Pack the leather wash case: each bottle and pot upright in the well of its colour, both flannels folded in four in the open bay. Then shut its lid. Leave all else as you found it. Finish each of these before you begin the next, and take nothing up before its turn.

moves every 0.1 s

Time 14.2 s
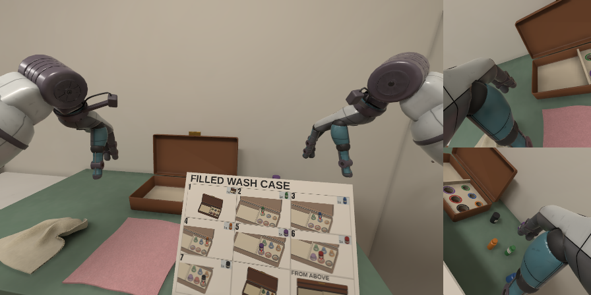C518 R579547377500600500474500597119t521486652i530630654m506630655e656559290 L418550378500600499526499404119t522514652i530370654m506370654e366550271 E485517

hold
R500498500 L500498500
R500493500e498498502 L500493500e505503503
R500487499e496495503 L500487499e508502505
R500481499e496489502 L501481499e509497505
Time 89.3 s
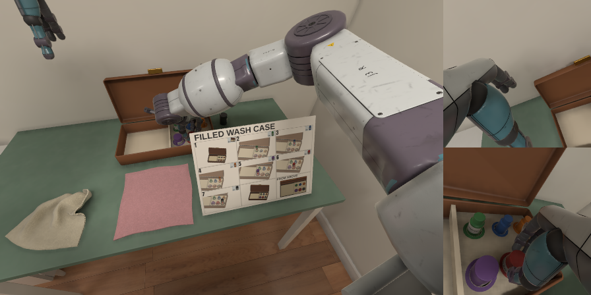C548 R469645406501600502546497589029t521532653i530582655m505582654e556538360 L393543386500600499538500408119t522514652i530370654m506370654e372559278 E477548

R500500500t501505499i500497499m500499500
Rt500499500i500501500m500501500
hold
Rt500499500m500501500
Ri500501500m500501500
Rt500497500i500503500m500503500
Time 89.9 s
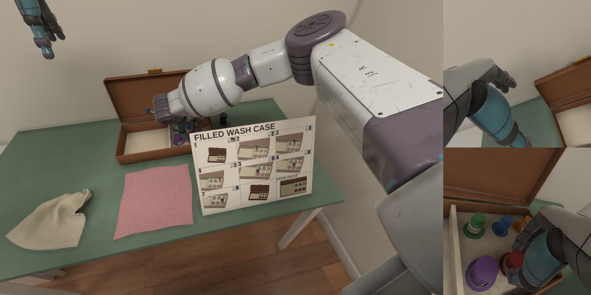C548 R469645406501600502546497589034t520530653i530585655m505585654e556538359 L393543386500600499538500408119t522514652i530370654m506370654e372559278 E477548

Rt500493500i500508500m500507500
Rt501492500i500508500m500508500
Rt501495500
hold
hold
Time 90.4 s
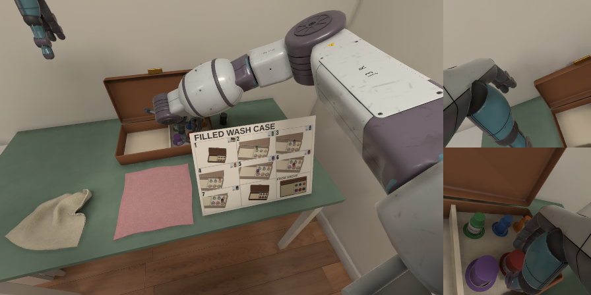C548 R469645406501600502546497589050t521522653i530593655m505593654e556538359 L393543386500600499538500408119t522514652i530370654m506370654e372559278 E477548

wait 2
R500489500t500498501i500502500m500503501
R500475500
R502459502e512475499
R506452504499499500500e514472499
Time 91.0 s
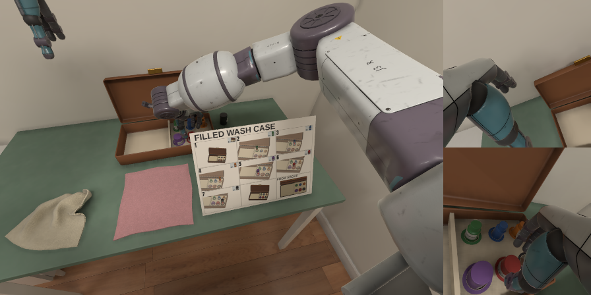C548 R469636406501600502546497589054t521520654i530595655m505596655e559533359 L393543386500600499538500408119t522514652i530370654m506370654e372559278 E477548

R519458515498498501500e527475498
R533473525496496501500e538485497
R544488535496495502500e545492495
R547495538495495502500e543498494
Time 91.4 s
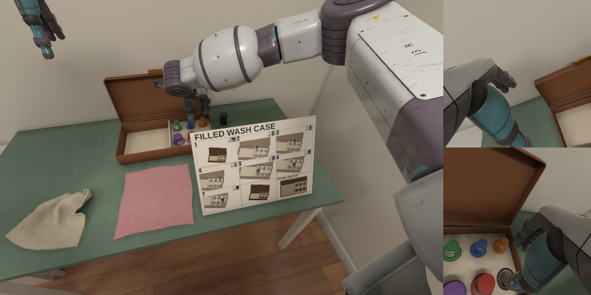C548 R480623415500600499542501591055t521520654i530595655m505596655e572526358 L393542386500600500538500408119t522514652i530370654m506370654e372559278 E477548

R548500537495495502500e542501493
R546501536496495502500e538503493
R546500537497495502500e534504493
R545501537497495503500e530504493
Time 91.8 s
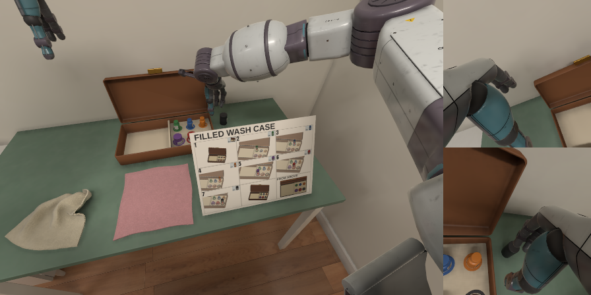C548 R496623427498600493536507593055t521520654i530595655m505596655e587527355 L393543386500600499538500408119t522514652i530370654m506370654e372559278 E477548

R542510533497496502500e525508493
R536521527497496502500e516512496
R521526516
R508525507
